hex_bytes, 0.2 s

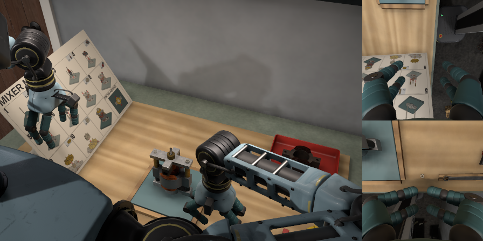R 64 693 476, 0 100 0, 92 0 -39, 14, tips 19 -15 109, 19 15 109, -19 15 109, -19 -15 109. L -313 565 654, 1 100 0, -39 1 -92, 74, tips 18 45 131, 19 -45 131, -19 -45 131, -19 45 131. Base. Camera 780, -1 64 77, 100 1 0

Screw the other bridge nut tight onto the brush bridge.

7F97F2971800800800E0A800800800800800800800800800800800800800800800800800800550800800800800800800800800800800800800800800800
